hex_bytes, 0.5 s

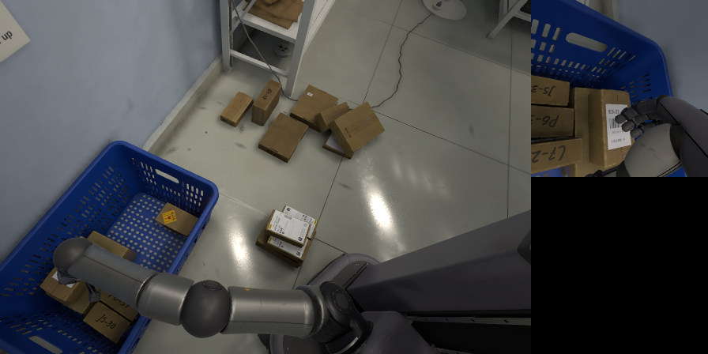R -379 788 93, 20 97 14, -94 23 -25, 64, tips 12 1 105, 18 77 105, 3 77 106, -10 78 103. Base. Camera 1104, 9 89 45, 100 -10 0

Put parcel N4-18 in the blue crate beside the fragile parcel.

8017F67F580080080034E80080080080080080080080080080080080024A9EF806
